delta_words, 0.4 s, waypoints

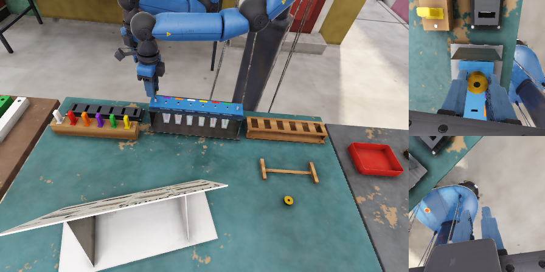R -215 531 790, 1 100 0, -84 0 55, 16. L -140 533 616, 0 100 0, 20 0 98, 28. Base. Camera 692, 6 78 62, 100 -8 0

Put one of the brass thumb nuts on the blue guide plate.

R right 0 L right 6 down 10 near 2 tipaway 0 close 11 B500500500
